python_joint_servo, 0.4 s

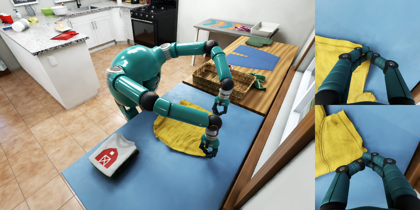R joints 116 35 -96 41 106 -75 23, 701 -146 820, 9 -1 -100, 99 10 9, 0, tips 0 -1 141, 12 -3 143, -12 0 145. L joints 125 52 -111 78 -67 67 50, 601 171 822, 0 1 -100, 99 11 0, 0, tips 0 6 146, 12 -3 148, -12 -5 148. Torso joints 387. Base. Camera 822 -640 1574, -52 54 -66, 73 68 -3
right.servo_j([2.025, 0.609, -1.678, 0.710, 1.848, -1.309, 0.408])
right.gripper.move(0.000)
right.move_thumb(0.000, -0.001, 0.141)
right.move_index(0.012, -0.003, 0.143)
right.move_middle(-0.012, 0.000, 0.145)
left.servo_j([2.189, 0.908, -1.934, 1.357, -1.175, 1.161, 0.876])
left.gripper.move(0.000)
left.move_thumb(0.000, 0.006, 0.146)
left.move_index(0.012, -0.003, 0.148)
left.move_middle(-0.012, -0.005, 0.148)
torso.move(0.387)
base.move(0.000, 0.000, 0.000)

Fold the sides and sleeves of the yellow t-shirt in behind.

right.servo_j([2.026, 0.588, -1.671, 0.688, 1.858, -1.334, 0.420])
right.gripper.move(0.043)
right.move_thumb(0.000, -0.033, 0.144)
right.move_index(0.012, 0.032, 0.148)
right.move_middle(-0.012, 0.032, 0.148)
left.move_thumb(0.000, -0.021, 0.130)
left.move_index(0.012, 0.019, 0.135)
left.move_middle(-0.012, 0.017, 0.136)
